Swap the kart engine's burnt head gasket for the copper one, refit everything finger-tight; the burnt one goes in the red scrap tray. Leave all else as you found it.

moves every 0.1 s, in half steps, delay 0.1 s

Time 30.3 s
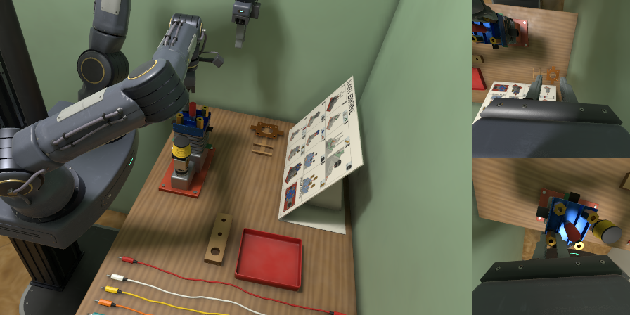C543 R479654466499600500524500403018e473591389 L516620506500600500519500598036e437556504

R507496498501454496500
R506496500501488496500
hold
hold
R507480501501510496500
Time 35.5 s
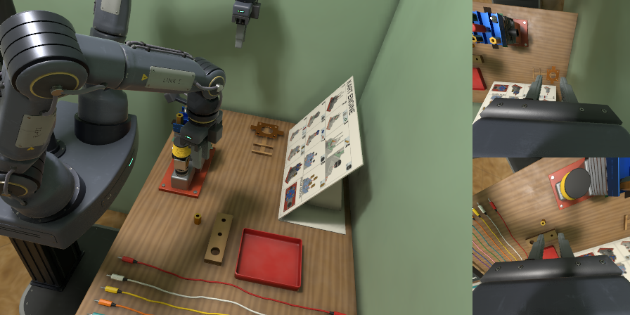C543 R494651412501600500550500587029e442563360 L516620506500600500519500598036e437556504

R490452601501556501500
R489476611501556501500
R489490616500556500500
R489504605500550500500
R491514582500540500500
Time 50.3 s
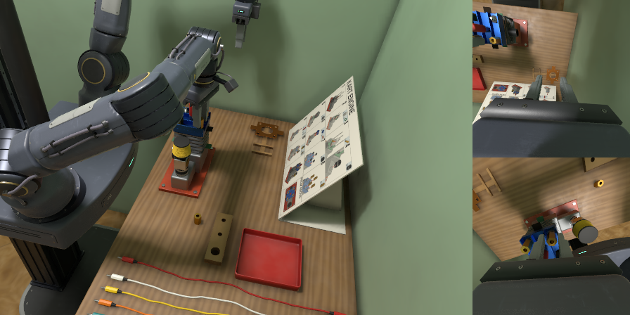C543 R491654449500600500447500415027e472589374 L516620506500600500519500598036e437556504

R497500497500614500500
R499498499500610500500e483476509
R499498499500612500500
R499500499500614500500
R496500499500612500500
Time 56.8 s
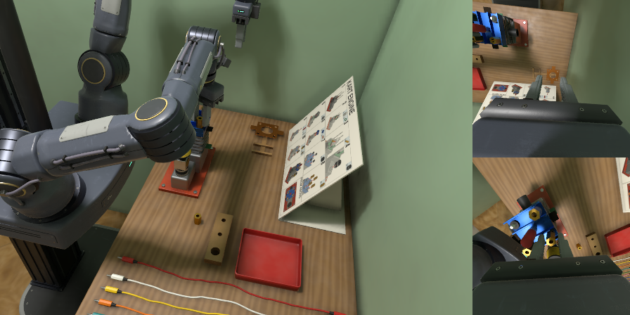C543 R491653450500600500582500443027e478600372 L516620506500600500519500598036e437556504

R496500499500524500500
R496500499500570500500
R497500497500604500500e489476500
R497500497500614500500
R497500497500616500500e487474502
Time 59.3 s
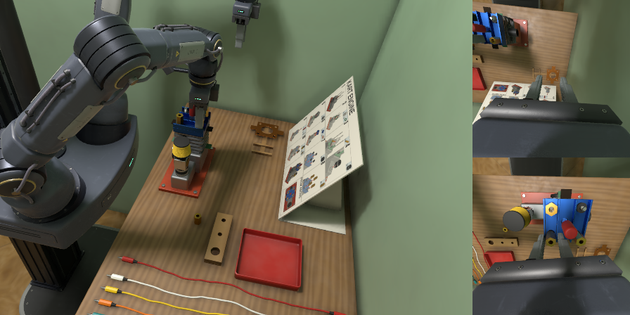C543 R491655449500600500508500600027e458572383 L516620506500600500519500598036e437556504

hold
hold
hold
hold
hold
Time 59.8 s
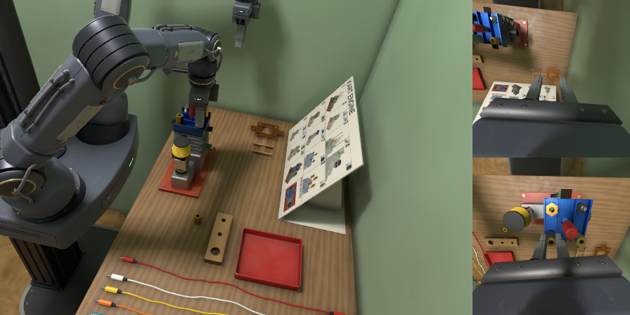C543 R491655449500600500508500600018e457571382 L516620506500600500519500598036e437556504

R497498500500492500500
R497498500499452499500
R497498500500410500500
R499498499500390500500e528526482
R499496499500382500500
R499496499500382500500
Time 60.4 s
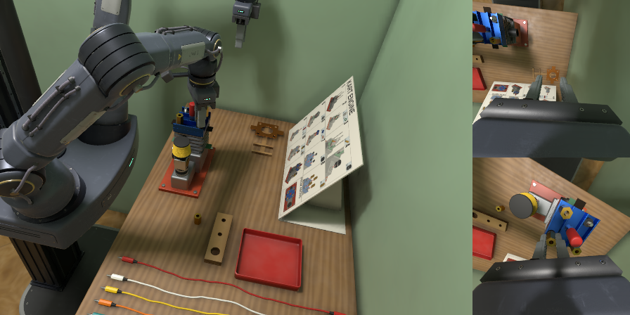C543 R491654449500600500457500590018e460574380 L516620506500600500519500598036e437556504

R499496499500384500500
R499496499500386500500e526530486
R499496499500382500500
R499494499500384500500
R499494499500384500500e521528489
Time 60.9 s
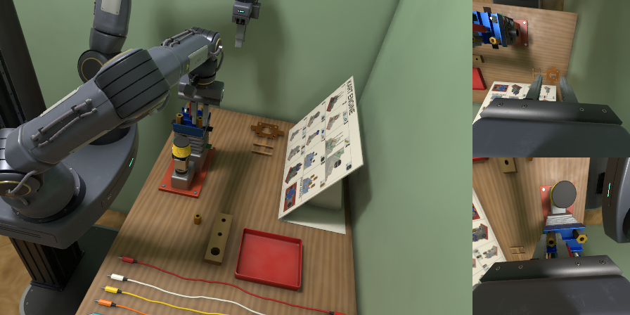C543 R491654449500600500400500508018e467581376 L516620506500600500519500598036e437556504

R499494499500382500500
R499494499500382500500e522532491
R499492499500384500500
R499492499500382500500
R499492499501382499500e518530495
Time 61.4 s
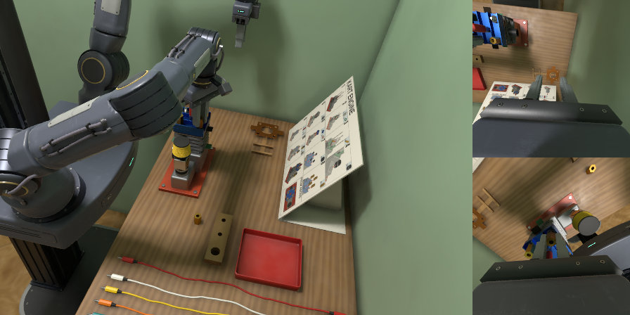C543 R491654449500600500442500418018e472589374 L516620506500600500519500598036e437556504

R499492499501382499500e518532495
R499492499500382500500e517530497
R497494500500390500500e514526500
R497498500500430500500
R499500499500470500500
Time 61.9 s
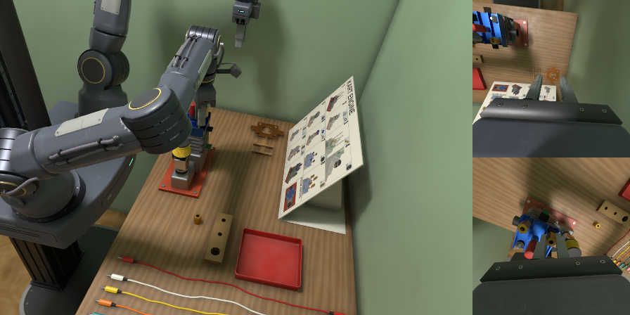C543 R491653449500600500540500409018e476596373 L516620506500600500519500598036e437556504

hold
hold
R497486500501516499500
R497470497501534499500
R497456494500554500500
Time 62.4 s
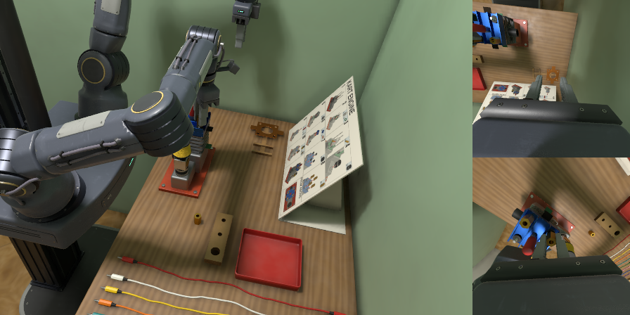C543 R491653449500600500549500413018e476596373 L516620506500600500519500598036e437556504

R495454485500570500500e480468492
R493462466500590500500e475464474
R493474446500606500500e466460454
R492486432500612500500e460458446
R489494427500616500500e453458442
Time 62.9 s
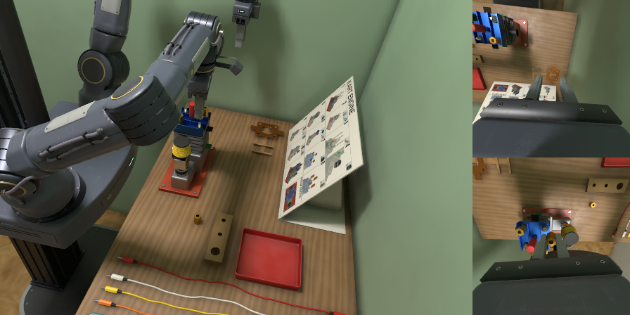C543 R490643443500600500482500402018e470587367 L516620506500600500519500598036e437556504

R491498425500618500500e447458445
R491502428500616500500e445460451
R491508428500618500500e445460456
R491516434500618500500e447464466
R491526442500616500500e453470477
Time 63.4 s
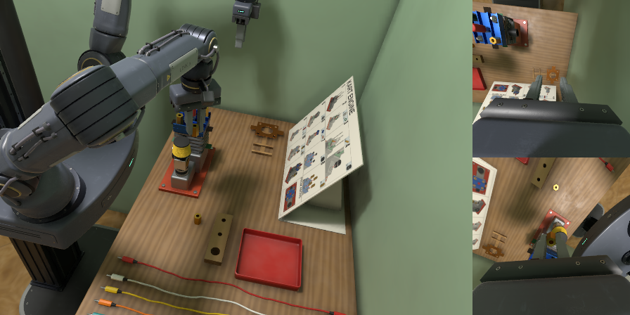C543 R488644425501600500406501466018e456576353 L516620506500600500519500598036e437556504

R491536448500616500500
R493546452501618501500
R493554455501618501500
R495562459500618500500
R493568461500620500500e495494506
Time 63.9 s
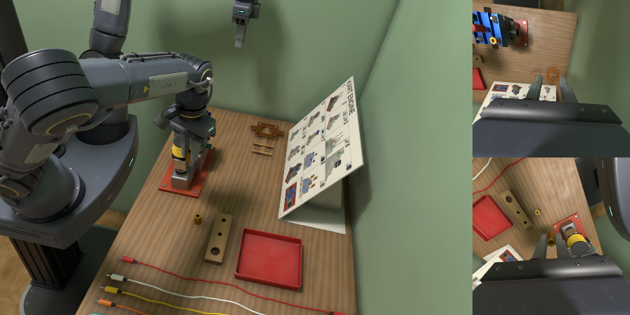C543 R487654411500600500424500564018e446569350 L516620506500600500519500598036e437556504

R493580463500614500500e509504505
R495596465500606500500
R495612473500580500500
R497616483500550500500
R497610492499526499500
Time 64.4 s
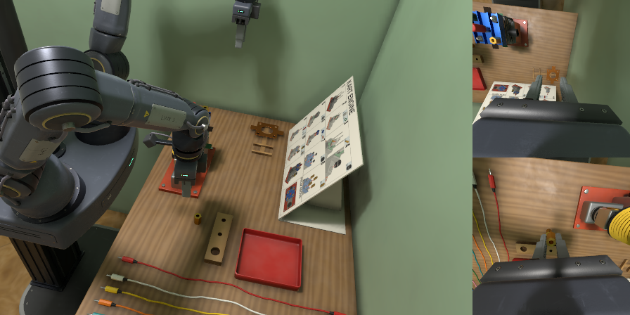C543 R486677403500600500508500600018e450571353 L516620506500600500519500598036e437556504

R497586497
R497560500e539532512
R497538500501500499500e526524505
R499520499
hold
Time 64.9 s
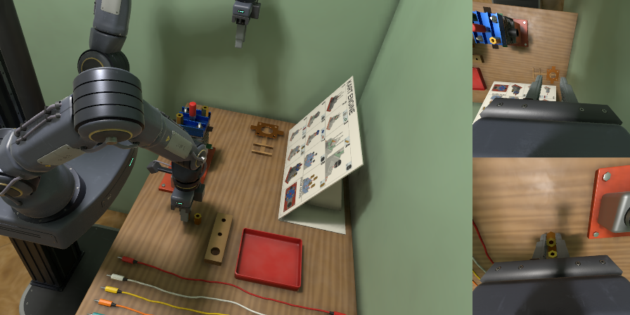C543 R486699402500600500519500598018e462580358 L516620506500600500519500598036e437556504

hold
hold
R499500499500500500515
R499500499500500500511
hold
hold
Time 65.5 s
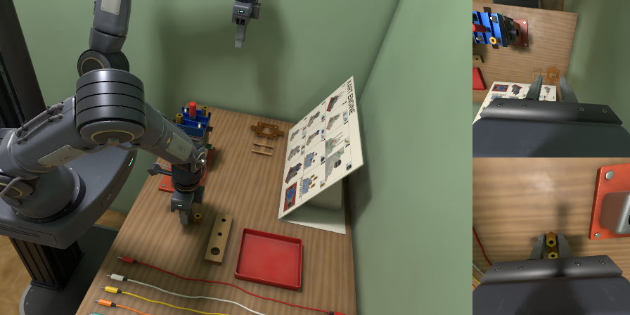C543 R486699401500600500519500598032e462580358 L516620506500600500519500598036e437556504

hold
hold
R497492500
R497458500
R499420499
R499388501500502500500
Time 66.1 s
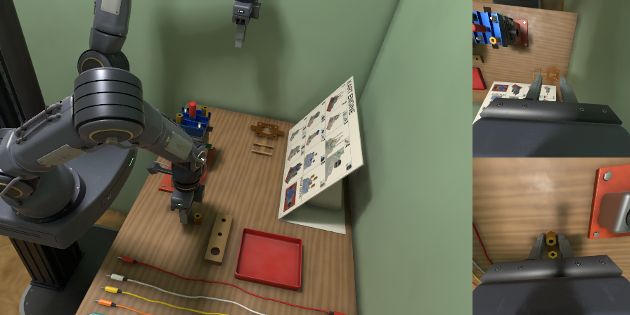C543 R486696402500600500519500598029e460578357 L516620506500600500519500598036e437556504

R499374507500506500500
R501368520500516500500
R502370532500524500500e445464503
R506372547501534501500
R506376555501540501500
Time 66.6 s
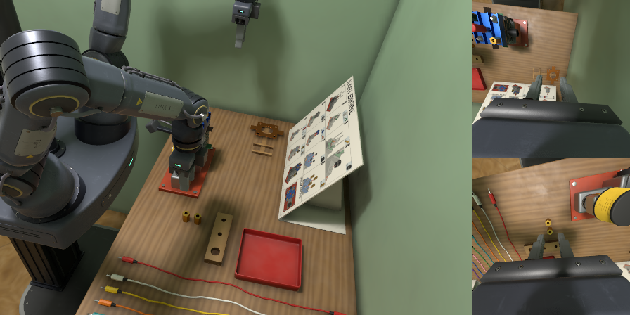C543 R487665405501600500529500596029e443565354 L516620506500600500519500598036e437556504

R506390569500544500500
R507406580499546501500
R510436597499548501500
R513462614500550500500
R514486626500550500500e551518589
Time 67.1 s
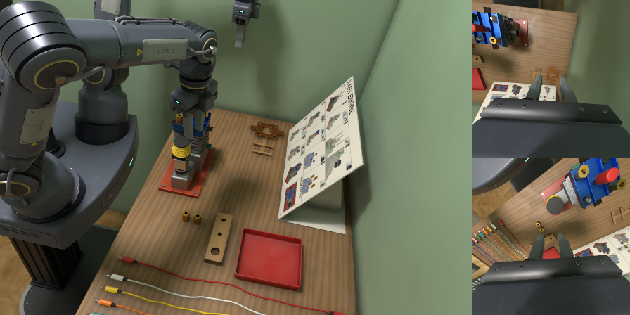C543 R489639424500600500563500578029e441561365 L516620506500600500519500598036e437556504

R512494633501548499500e551526600
R514502626501546499500
R512504613501542499500
R508518582501532499500
R504536554501522499500
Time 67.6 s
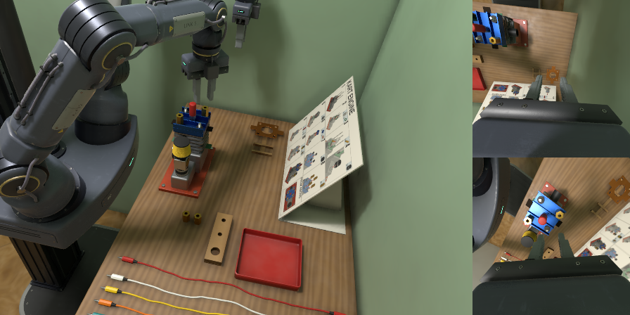C543 R493638456500600500589501545029e452568390 L516620506500600500519500598036e437556504

R502558524501514499500
R500568508501508499500
R499562499500504500500
R497548497500504500500
R497526497
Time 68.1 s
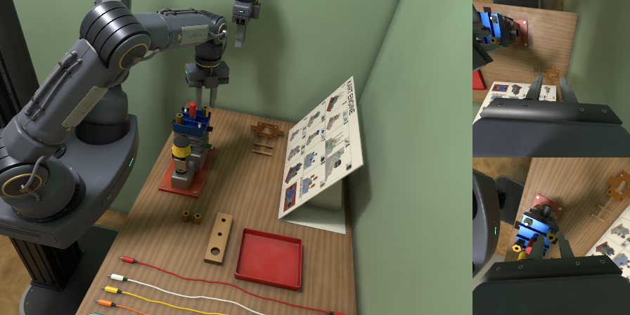C543 R494652464500600500594500533029e455572399 L516620506500600500519500598036e437556504

hold
hold
hold
R499500499501500499472
hold
R497498497500500500500
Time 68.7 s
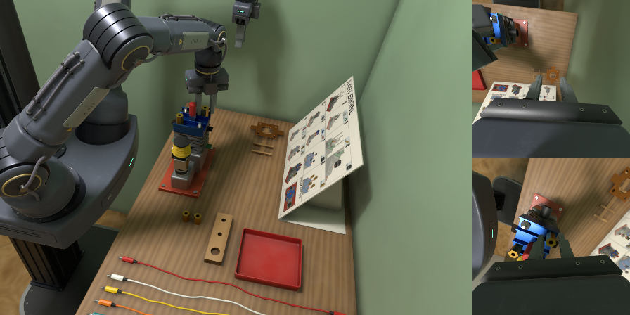C543 R494655464500600500595500532029e456573399 L516620506500600500519500598036e437556504

hold
R499498499
hold
R499498499500474500500e511508494
R499498499500432500500
R499498499500398500500
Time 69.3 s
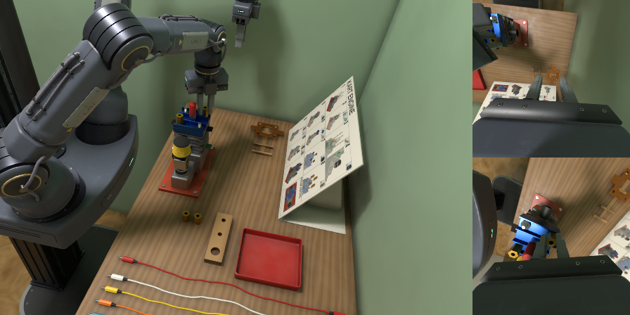C543 R493656464500600500593500538018e456573398 L516620506500600500519500598036e437556504

R499498499500388500500
R499498499500384500500e528522482
R499498499500386500500
R499498499500386500500
R499498499500386500500
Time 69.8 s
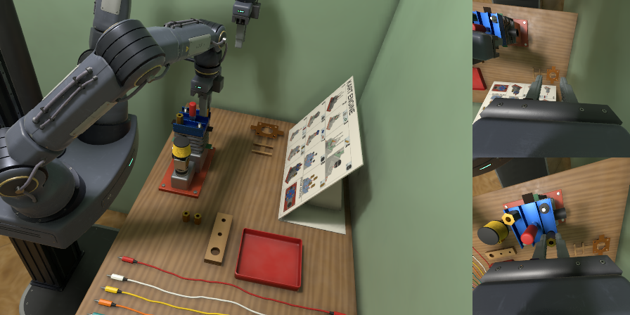C543 R493655464500600500522500598018e462578394 L516620506500600500519500598036e437556504

R499498499500384500500e524526487
R499498499500386500500
R499498499500384500500
R499498499500386500500e522526491
R499498499500388500500
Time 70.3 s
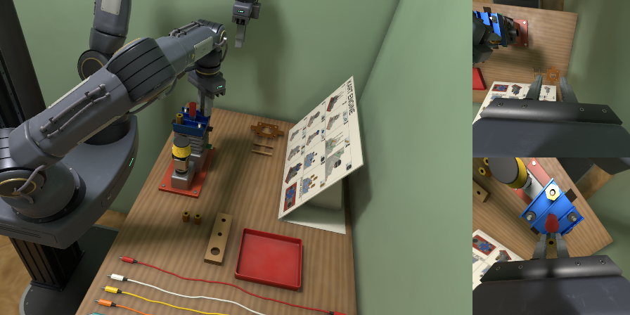C543 R493655464500600500428500569018e467583391 L516620506500600500519500598036e437556504

R499498499500386500500
R499498499500386500500e520528494
R499498499500388500500
R499498499500386500500
R499498499500388500500e517526497
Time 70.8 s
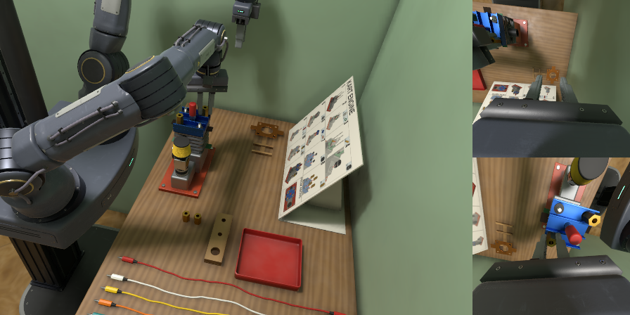C543 R493655464500600500403500475018e472590388 L516620506500600500519500598036e437556504

R499498499500386500500
R499498499500386500500
R499498499500386500500e513526498
R499498499500386500500
R499498499500386500500
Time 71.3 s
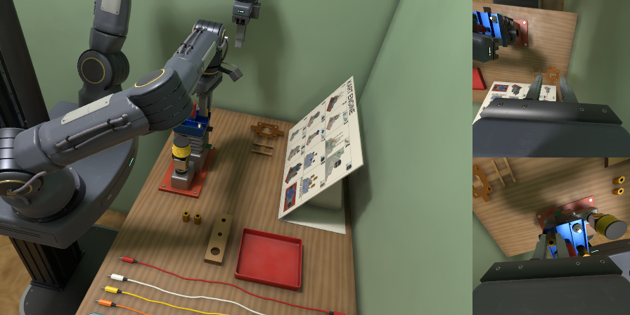C543 R493655464500600500470500405018e476596387 L516620506500600500519500598036e437556504

R499498499500386500500e511522500
R499498499500386500500
R499498499500386500500e511524500
R499498499500410500500
R499498499500452500500
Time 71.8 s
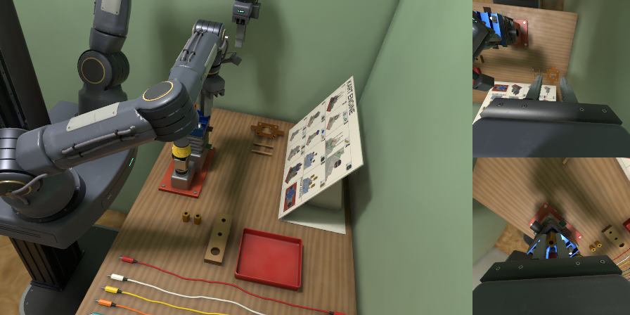C543 R493655464500600500565500424018e479601387 L516620506500600500519500598036e437556504

hold
hold
R499498499500502500514
R499498499500502500509
hold
hold
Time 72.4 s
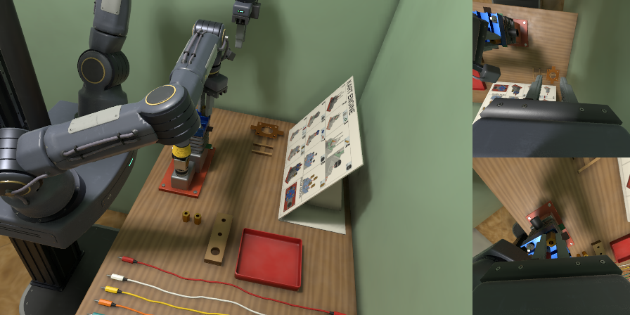C543 R493655464500600500580500440018e479602387 L516620506500600500519500598036e437556504

hold
hold
R496498499500508500500
R496498499500544500500
R497498500500584500500e494488500
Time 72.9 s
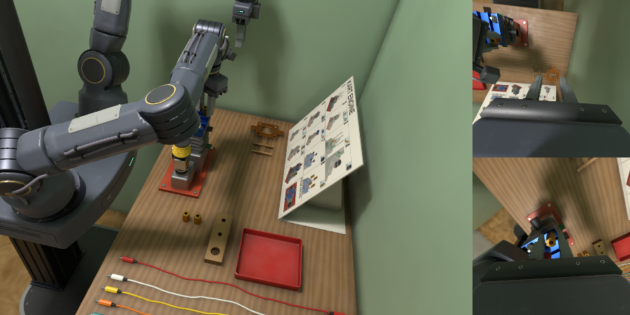C543 R494655464500600500577500436027e479602387 L516620506500600500519500598036e437556504

R499498499501608499500
R497498497500612500500e492482500
R497498497500612500500
R499498499500612500500e490482505
R499498499500614500500
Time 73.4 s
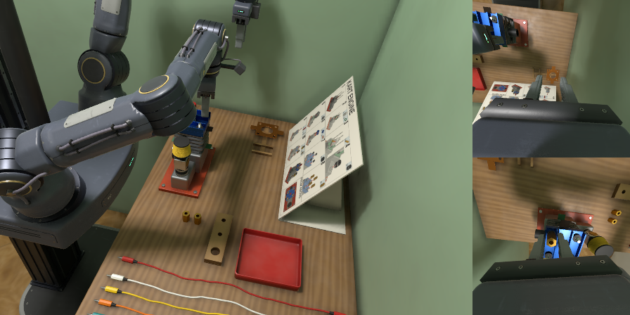C543 R494655464500600500492500400027e477598387 L516620506500600500519500598036e437556504

R499498499500612500500
R496498499500614500500e487478505
R496498499500614500500
R497500497500612500500
R499498499500614500500e487480507
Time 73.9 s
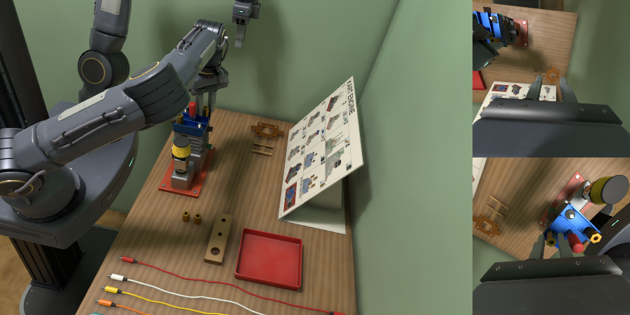C543 R494655464500600500411500454027e474592388 L516620506500600500519500598036e437556504

R499498499500612500500
R499498499500610500500
R497498497500612500500e483478509
R497498497500612500500
R497498497500612500500
